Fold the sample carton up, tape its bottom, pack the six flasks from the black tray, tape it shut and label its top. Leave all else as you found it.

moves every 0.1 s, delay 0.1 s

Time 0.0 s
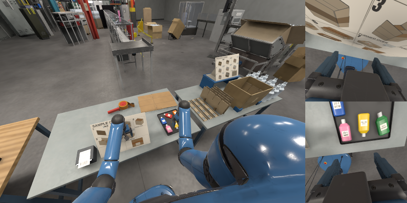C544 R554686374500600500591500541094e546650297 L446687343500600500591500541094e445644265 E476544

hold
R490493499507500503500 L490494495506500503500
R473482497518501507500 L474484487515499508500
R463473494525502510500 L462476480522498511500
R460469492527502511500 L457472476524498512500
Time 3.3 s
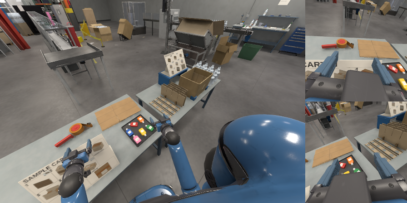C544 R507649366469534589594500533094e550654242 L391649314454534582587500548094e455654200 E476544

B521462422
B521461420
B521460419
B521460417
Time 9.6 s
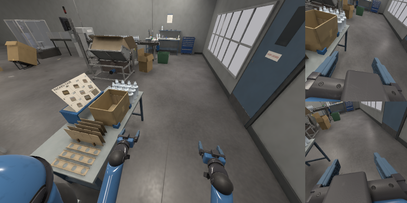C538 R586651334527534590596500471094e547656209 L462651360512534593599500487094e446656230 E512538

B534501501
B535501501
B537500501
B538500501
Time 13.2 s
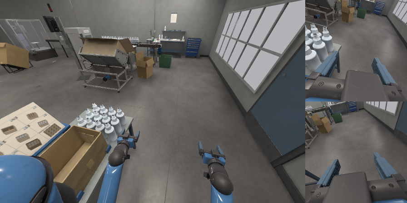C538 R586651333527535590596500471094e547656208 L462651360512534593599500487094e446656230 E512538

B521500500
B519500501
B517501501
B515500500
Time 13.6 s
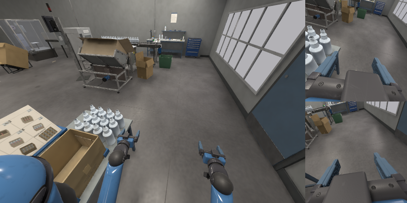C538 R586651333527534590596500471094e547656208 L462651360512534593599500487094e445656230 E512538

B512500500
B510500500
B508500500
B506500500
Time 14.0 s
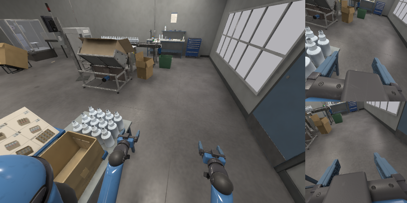C538 R586651333527534590596500471094e547656208 L462651360512534593599500487094e446656230 E512538

hold
B501500500
B502500501
B504500500
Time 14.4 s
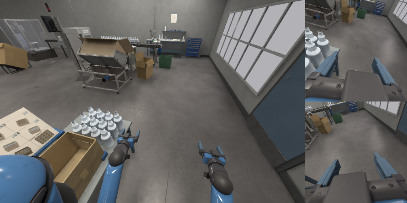C538 R586651334527534590596500471094e547656209 L462651360512534593599500487094e446656230 E512538

B506500500
B508500500
B511500500
B513500500
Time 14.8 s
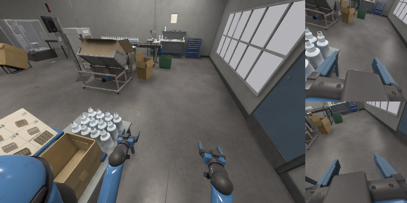C538 R586651334527534590596500471094e547656208 L462651360512534593599500487094e446656230 E512538

B515500500
B517500500
B519500500
B522500500
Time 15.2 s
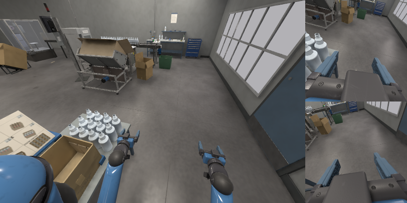C538 R586651334527534590596500471094e547656209 L462651360512534593599500487094e446656230 E512538

B524500500
B525500500
B527500500
B530500500
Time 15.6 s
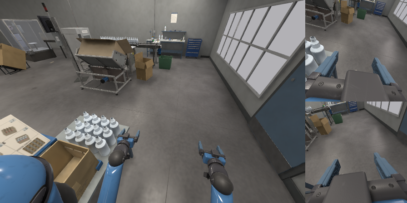C538 R586651334527534590596500471094e547656208 L462651360512534593599500487094e446656230 E512538

B531500500
B532500500
B534500500
B536500500
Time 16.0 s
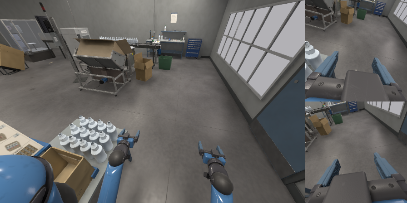C538 R586651334527534590596500471094e547656209 L462651360512534593599500487094e446656230 E512538

B537500500
B538500500
B540500500
B541500500
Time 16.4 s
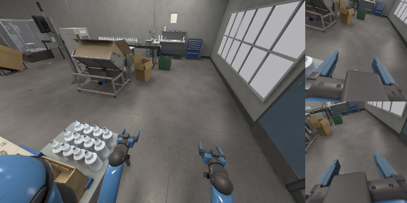C538 R586651334527534590596500471094e547656209 L462651360512534593599500487094e446656230 E512538

B542500500
B542500500
B543500500
B544500500
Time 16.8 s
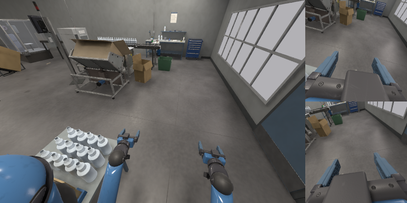C538 R586651334527534590596500471094e547656208 L462651360512534593599500487094e446656230 E512538

B545500500
B546500500
B546500500
B545500500
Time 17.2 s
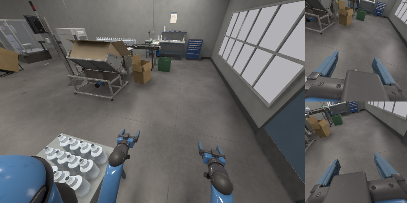C538 R586651334527534590596500471094e547656208 L462651360512534593599500487094e446656230 E512538

B546500500
B546500500
B545500500
B545500500
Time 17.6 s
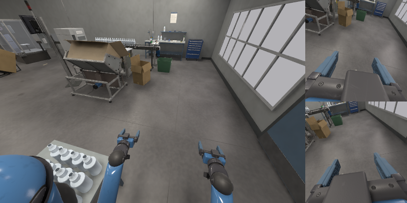C538 R586651334527534590596500471094e547656208 L462651360512534593599500487094e446656230 E512538

B545500500
B545500500
B544500500
B543500500
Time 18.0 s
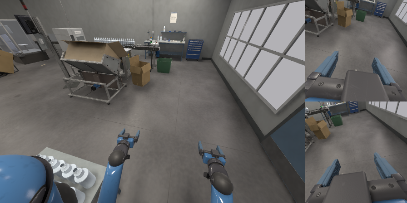C538 R586651334527534590596500471094e547656208 L462651360512534593599500487094e446656230 E512538

B542500500
B541500500
B540500499
B539500499
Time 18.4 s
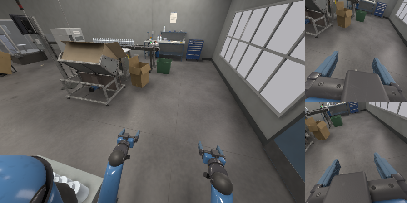C538 R586651334527534590596500471094e547656208 L462651360512534593599500487094e446656230 E512538

B538500500
B536500501
B535500500
B534500500
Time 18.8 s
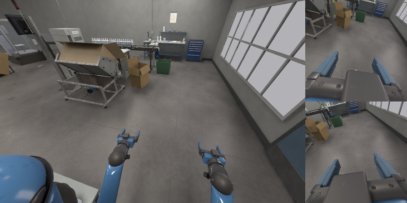C538 R586651333527534590596500471094e547656208 L462651360512534593599500487094e446656230 E512538

B532500500
B530500500
B528500500
B527500500
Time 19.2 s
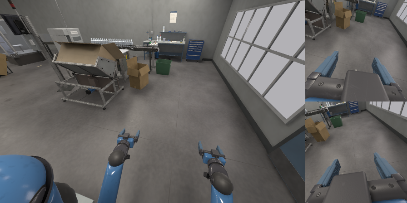C538 R586651333527535590596500471094e547656208 L462651360512534593599500487094e446656230 E512538

B525500500
B523500500
B520500500
B518500500
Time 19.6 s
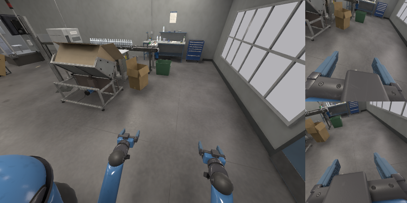C538 R586651333527535590596500471094e547656208 L462651360512534593599500487094e446656230 E512538

B516500500
B514500500
B512500500
B510500500
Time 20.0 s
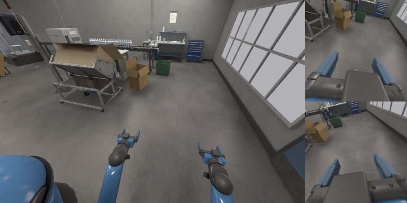C538 R586651334527534590596500471094e547656208 L462651360512534593599500487094e446656230 E512538

B508500500
B505500500
B503500500
hold
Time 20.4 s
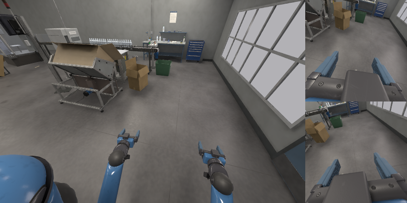C538 R586651333527535590596500471094e547656208 L462651360512534593599500487094e445656230 E512538

B502500502
B504500505
B506500508
B509500510
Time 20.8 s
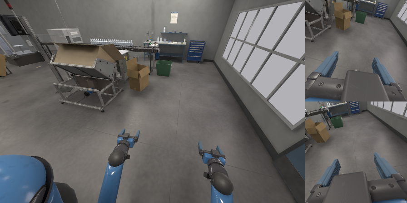C538 R586651334527534590596500471094e547656209 L462651360512534593599500487094e446656230 E512538

B512500512
B514500515
B515500518
B517500521
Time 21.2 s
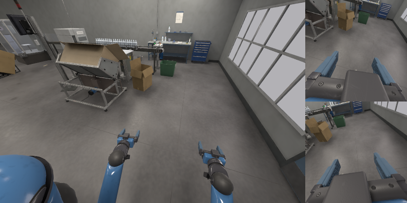C538 R586651334527534590596500471094e547656208 L462651360512534593599500487094e446656230 E512538

B520500523
B522501526
B524501528
B526501530
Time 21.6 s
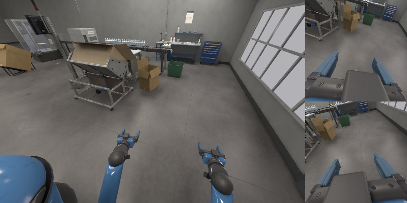C538 R586651334527534590596500471094e547656209 L462651360512534593599500487094e445656230 E512538

B529501532
B530501534
B531501536
B533501538
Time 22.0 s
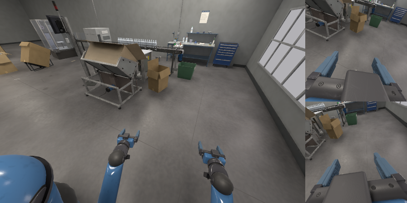C538 R586651334527534590596500471094e547656208 L462651360512534593599500487094e445656230 E512538

B535501540
B536501542
B538502544
B539502545
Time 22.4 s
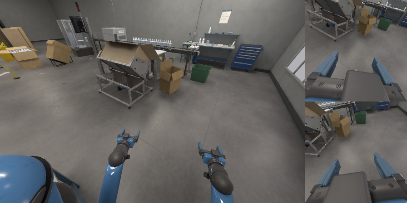C538 R586651334527534590596500471094e547656209 L462651360512534593599500487094e445656230 E512538

B540502546
B541502547
B542502548
B543501549
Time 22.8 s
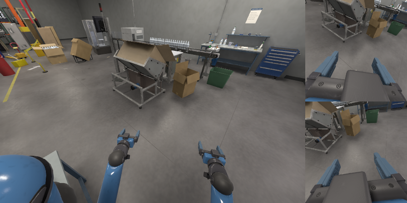C538 R586651334527534590596500471094e547656208 L462651360512534593599500487094e445656230 E512538

B544502550
B544502551
B544502552
B545502552
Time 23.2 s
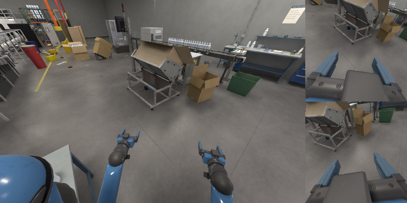C538 R586651333527534590596500471094e547656208 L462651360512534593599500487094e445656230 E512538

B546503552
B546502552
B546502553
B545502553
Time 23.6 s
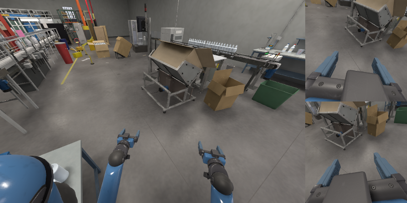C538 R586651334527534590596500471094e547656208 L462651360512534593599500487094e445656230 E512538

B545502552
B545502552
B545503551
B544502551
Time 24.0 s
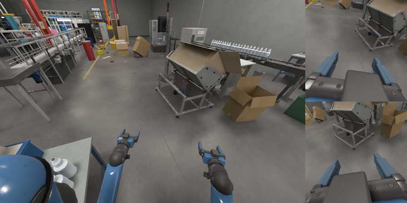C538 R586651334527534590596500471094e547656209 L462651360512534593599500487094e445656230 E512538

B543502550
B542502549
B542502548
B541501547
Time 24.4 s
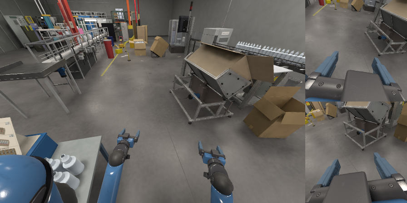C538 R586651334527534590596500471094e547656208 L462651360512534593599500487094e445656230 E512538

B539502545
B538502544
B537501543
B536501541
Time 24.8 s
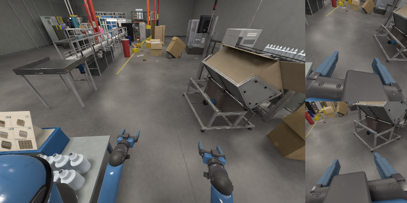C538 R586651334527534590596500471094e547656208 L462651360512534593599500487094e446656230 E512538

B534501538
B532501537
B530501535
B529501533
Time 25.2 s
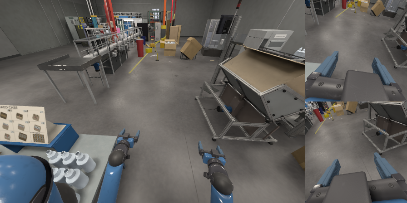C538 R586651333527535590596500471094e547656208 L462651360512534593599500487094e445656230 E512538

B527501531
B525501529
B523501527
B521500524
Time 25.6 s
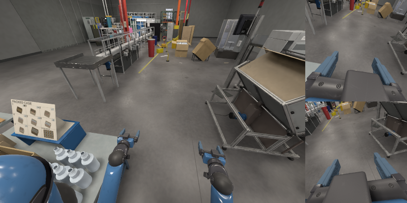C538 R586651333527535590596500471094e547656208 L462651360512534593599500487094e446656230 E512538

B519500522
B517500519
B514500516
B512500514
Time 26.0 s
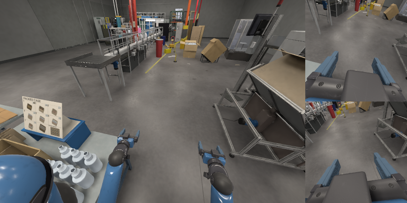C538 R586651333527535590596500471094e547656208 L462651360512534593599500487094e445656230 E512538

B510500512
B508500509
B505500506
B503500503
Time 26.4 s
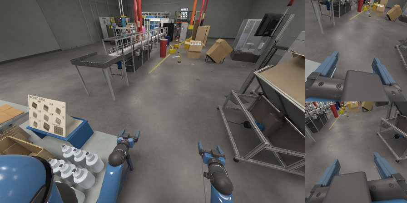C538 R586651333527535590596500471094e547656208 L462651360512534593599500487094e446656230 E512538

hold
B502500500
B504500500
B506500500
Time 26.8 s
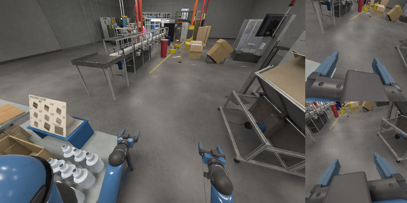C538 R586651334527534590596500471094e547656209 L462651360512534593599500487094e446656231 E512538

B508500500
B511500500
B514500500
B515500500
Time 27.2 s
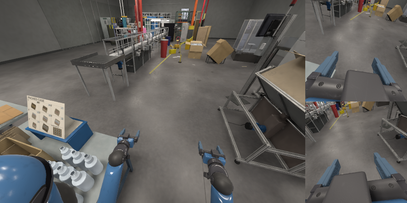C538 R586651334527534590596500471094e547656209 L462651360512534593599500487094e446656230 E512538

B517500500
B519500500
B522501500
B524501500
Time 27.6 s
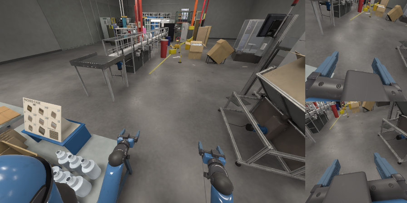C538 R586651334527534590596500471094e547656209 L462651360512534593599500487094e446656230 E512538

B526500500
B527499500
B529500500
B531500500
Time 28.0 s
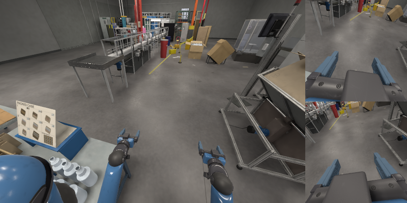C538 R586651334527534590596500471094e547656208 L462651360512534593599500487094e446656230 E512538

B532500500
B534500500
B536500500
B537500500
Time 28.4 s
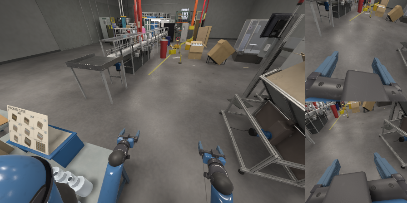C538 R586651334527534590596500471094e547656209 L462651360512534593599500487094e446656230 E512538

B538500500
B539500500
B541500500
B542500500
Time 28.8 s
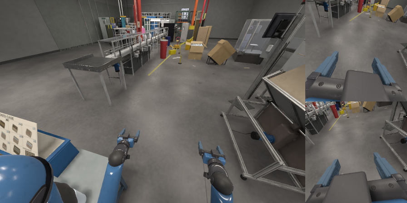C538 R586651334527534590596500471094e547656209 L462651360512534593599500487094e446656230 E512538

B542500501
B543500501
B544500500
B545500500
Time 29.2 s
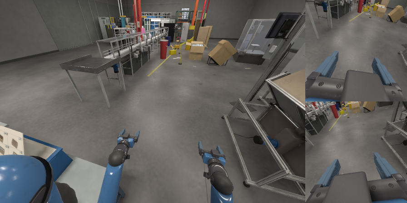C538 R586651334527534590596500471094e547656208 L462651360512534593599500487094e446656230 E512538

B545500500
B546500500
B546500500
B546500500
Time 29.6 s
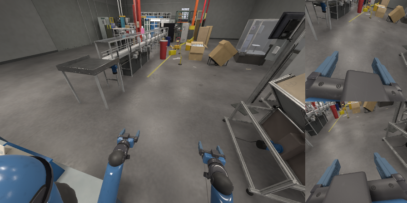C538 R586651334527534590596500471094e547656208 L462651360512534593599500487094e446656230 E512538

B545500500
B545500500
B546500500
B545500500
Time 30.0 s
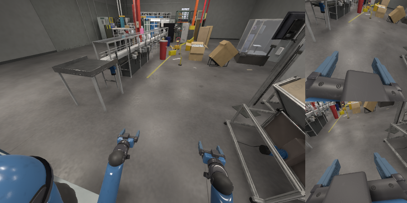C538 R586651334527534590596500471094e547656209 L462651360512534593599500487094e446656230 E512538

B545500500
B544500500
B544500500
B542500500
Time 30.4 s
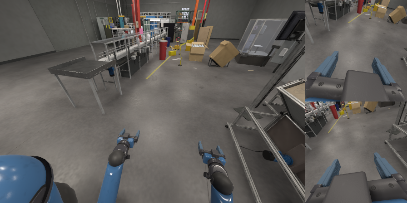C538 R586651333527535590596500471094e547656208 L462651360512534593599500487094e446656230 E512538

B541500500
B540500500
B540500500
B539500500
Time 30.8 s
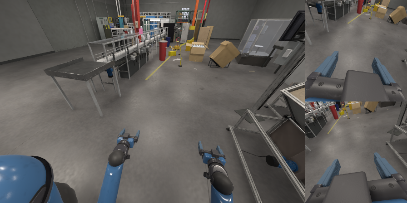C538 R586651334527534590596500471094e547656208 L462651360512534593599500487094e446656230 E512538

B537500500
B535500500
B534500500
B533500500
